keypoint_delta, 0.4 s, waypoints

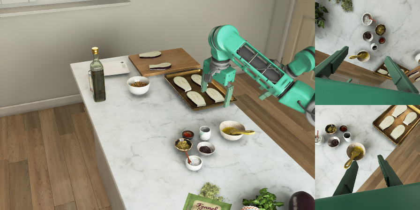R 456 738 1235, -53 80 28, 22 -19 96, 54. L 227 654 1069, 1 99 13, -63 -9 77, 104. Base. Camera 960, 1 55 84, 100 -2 0

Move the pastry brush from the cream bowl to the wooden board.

R472550409475471557532489532 L500500500
